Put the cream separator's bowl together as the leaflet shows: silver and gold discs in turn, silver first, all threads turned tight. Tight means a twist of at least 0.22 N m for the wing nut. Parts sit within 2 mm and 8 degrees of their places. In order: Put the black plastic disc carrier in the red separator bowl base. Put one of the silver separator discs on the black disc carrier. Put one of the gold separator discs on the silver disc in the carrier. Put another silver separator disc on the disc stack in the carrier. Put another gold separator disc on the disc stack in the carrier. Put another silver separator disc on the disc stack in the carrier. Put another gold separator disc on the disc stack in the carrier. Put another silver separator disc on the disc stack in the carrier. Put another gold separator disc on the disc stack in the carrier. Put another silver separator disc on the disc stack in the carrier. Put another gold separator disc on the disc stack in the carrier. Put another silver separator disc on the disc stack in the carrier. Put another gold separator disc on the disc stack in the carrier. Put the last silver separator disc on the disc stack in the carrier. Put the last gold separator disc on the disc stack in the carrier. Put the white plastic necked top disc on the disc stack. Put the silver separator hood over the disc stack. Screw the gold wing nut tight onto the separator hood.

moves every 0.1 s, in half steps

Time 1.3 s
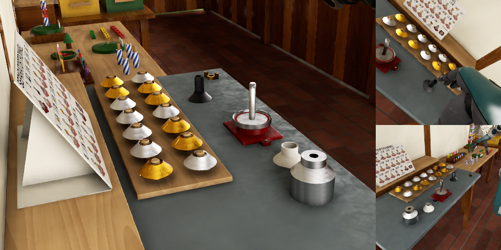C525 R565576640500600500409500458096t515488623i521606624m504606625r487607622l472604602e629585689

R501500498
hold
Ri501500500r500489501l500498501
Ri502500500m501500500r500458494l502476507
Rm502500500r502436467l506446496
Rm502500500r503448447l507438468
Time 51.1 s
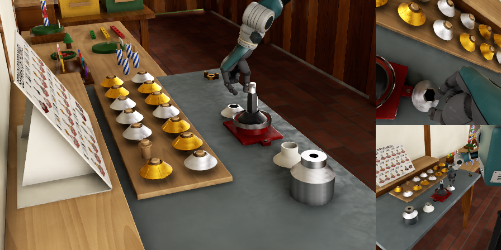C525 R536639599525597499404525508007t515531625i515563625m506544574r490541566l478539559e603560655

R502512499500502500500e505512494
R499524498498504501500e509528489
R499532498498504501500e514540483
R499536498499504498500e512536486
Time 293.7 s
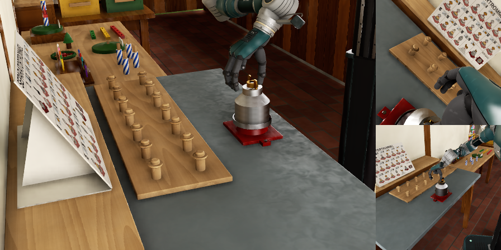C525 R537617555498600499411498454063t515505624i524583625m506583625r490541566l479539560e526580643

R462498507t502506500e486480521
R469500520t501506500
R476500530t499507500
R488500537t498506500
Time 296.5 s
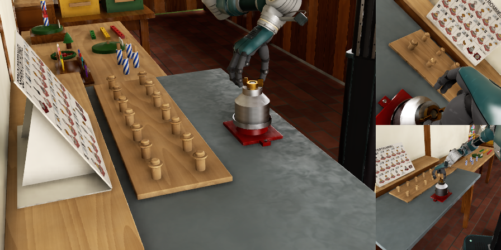C525 R541617562498600499411498454058t515510624i524583625m506583625r490541566l479539560e526580647

R503498489t502502500
R501498489
R501500489
R499500490
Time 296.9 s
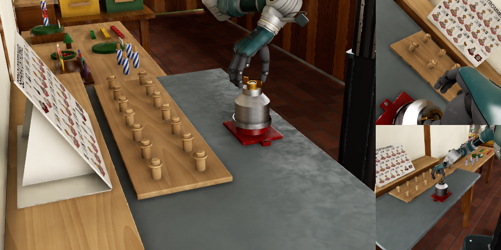C525 R541617560498600499411498454058t515510624i524583625m506583625r490541566l479539560e526581645

R499498490
R497498490
R495498491t501503500
R495500491
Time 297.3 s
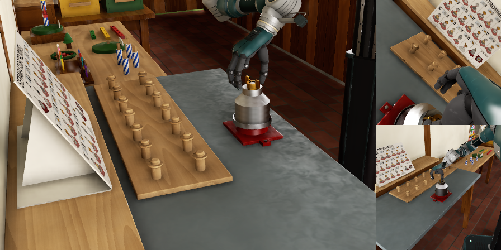C525 R540617557498600499411498454058t516510624i524583625m506583625r490541566l479539560e526581644

R496500493
R494498494
R494498494
R493500496
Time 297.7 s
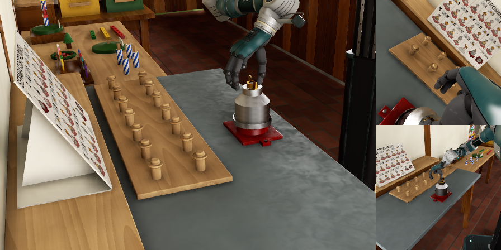C525 R538617556498600499411498454058t516510624i524583625m506583625r490541566l479539560e526580643

R493500496t501504500
R493500496
R493498498t500504500
R492498500
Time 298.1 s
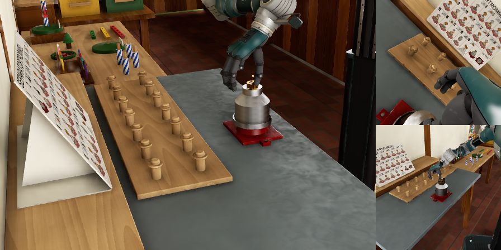C525 R536617555498600499411498454057t516511624i524583625m506583625r490541566l479539560e526580643

R490498501
R490500501t499503500
R492500502
R492498502
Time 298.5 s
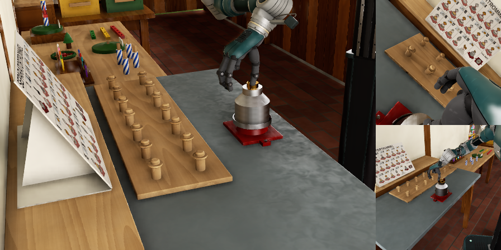C525 R533617555498600499411498455057t516511624i524583625m506583625r490541566l479539560e525579644

R493498504
R493498504t498502500
R494500506
R494500508
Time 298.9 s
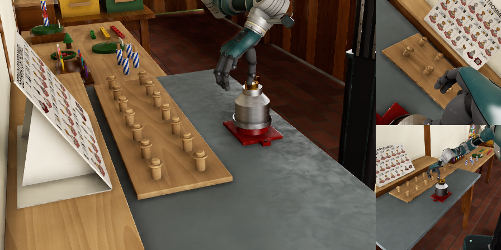C525 R531617556498600499411498455056t516511625i524583625m506583625r490541566l479539560e524578646

R494500508t498502500
R496500507
R497500509t497501499
R499498509
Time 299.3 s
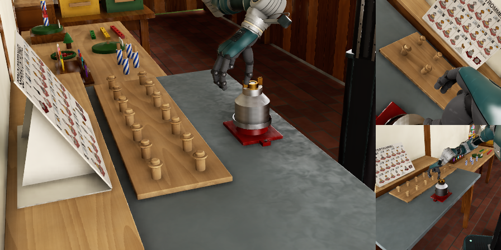C525 R530617558498600499411498455056t516512624i524583625m506583625r490541566l479539560e524578648

R499498511
R498498513t496500500
R498498513t495500500
R500498513t494499500
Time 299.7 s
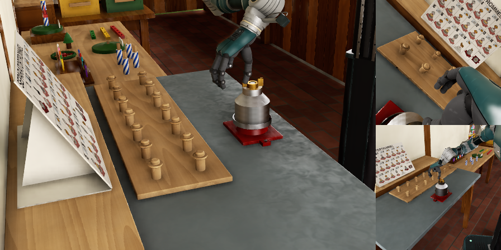C525 R529617559498600499411498455055t518512624i524583625m506583625r490541566l479539560e524577650

R502500514t493499500
R502500514t492498500e495490512
R502500514t491498500
R504500513t490497500
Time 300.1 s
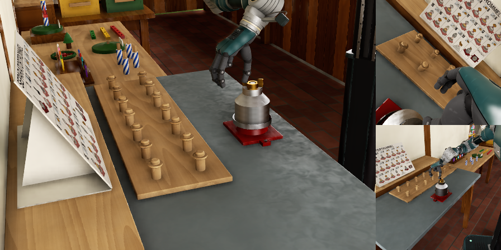C525 R529617561498600499411498455054t518514624i524583625m506583625r490541566l479539560e523576652

R507500515t490496499
R509500514t490494499
R509500514
R510500514t492492499
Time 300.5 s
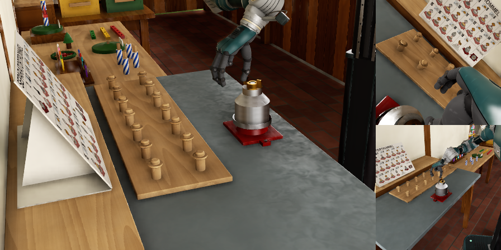C525 R530617564498600499411498455053t514515624i524583625m506583625r490541566l479539560e523576654

R512502513t493491499
R502500499500500500500t494489500
Rt494487500
R502500501t495488500
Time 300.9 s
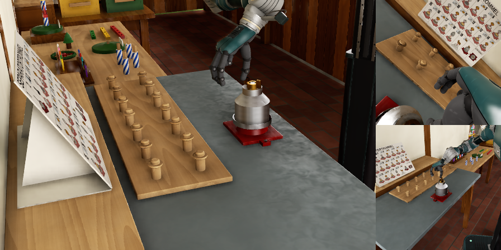C525 R529616564498600498410497456055t512513624i524583625m506583625r490541566l479539560e523576654

Rt496489499
Rt497489499
R507502504502498499500t497489499
hold
R510502505t497488499
R514502504t498488499
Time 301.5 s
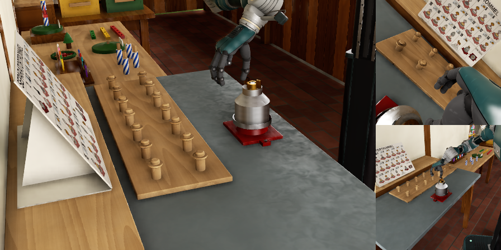C525 R529616564498600499411497455055t514513624i524583625m506583625r490541566l479539560e523576655

R513502502
R515502502t498486499
R515502502
Rt499485500
R514502504t500484500
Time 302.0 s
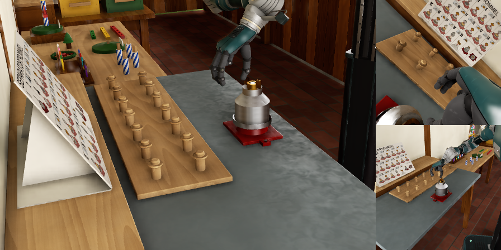C525 R529616564498600499411497455054t513514624i524583625m506583625r490541566l479539560e523576654

Rt500483499
R516504504t501482499
R516504504t501481499
hold
Rt502480499
R516504504t502480498
Rt503480498
Rt503479498
hold
Rt503480498
R518504503
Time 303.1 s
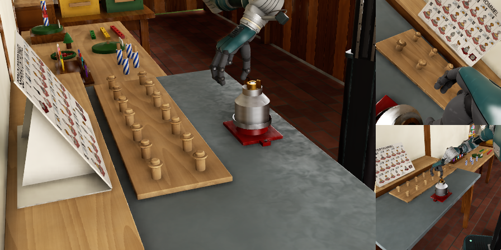C525 R529616564497600499411497455053t514514623i524583625m506583625r490541566l479539560e523576654

Rt504482498
R518504503t504483498
R518504505t504484499
hold
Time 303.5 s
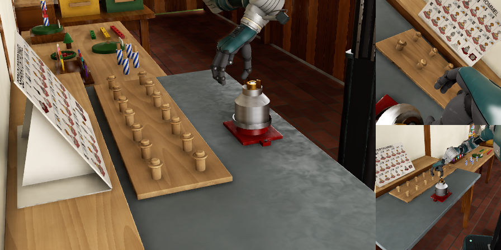C525 R530616565497600499411497455052t516516622i524583625m506583625r490541566l479539560e523576655

hold
hold
R518504503
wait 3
R503498495
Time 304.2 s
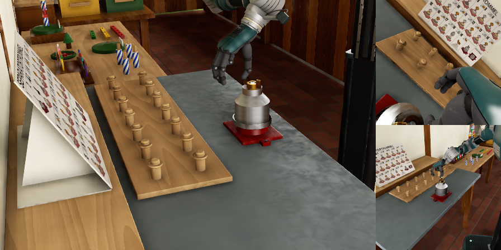C525 R530616565497600499411497455050t517517622i524583625m506583625r490541566l479539560e523576655

R505496490
R517486488t501484499
R531478491t500488499
R549482489
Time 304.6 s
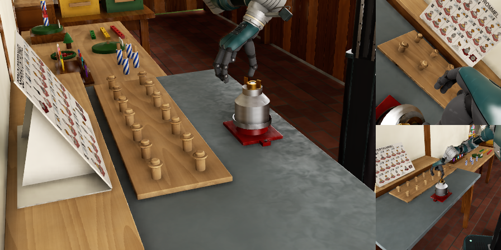C525 R532613563498600499411498455066t518502622i524583625m506583625r490541566l479539560e523576652

R560494484t497506502
R554510486t497510503
R539518490t498510503
R520522496t499506501
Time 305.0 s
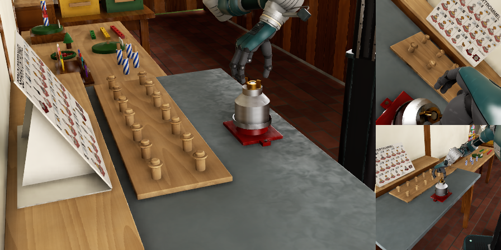C525 R543614560498600499411498455060t515508624i524583625m506583625r490541566l479539560e527581645

R506522500
R502512501
hold
hold
